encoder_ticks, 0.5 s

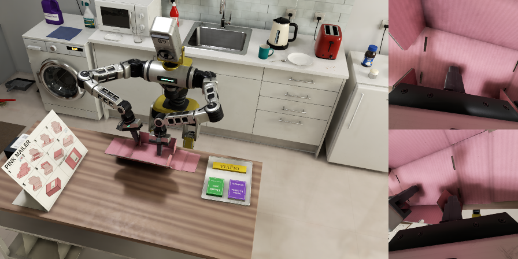R joints 95 46 -107 121 -94 59 75, 377 -95 51, 8 30 -95, 2 -95 -30, 0. L joints 93 23 -109 109 -105 72 90, 410 50 16, 19 0 -98, 2 -100 0, 0. Torso joints 428. Base. Camera 1682 558 1373, -73 -18 -65, -26 96 3
3131,2571,831,3427,979,2717,2898,0,3104,2311,809,3285,855,2866,3074,0,428,0,0,2048

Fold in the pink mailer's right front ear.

3093,2542,828,3469,909,2672,2992,0,3096,2304,789,3273,845,2845,3076,1,428,0,0,2048
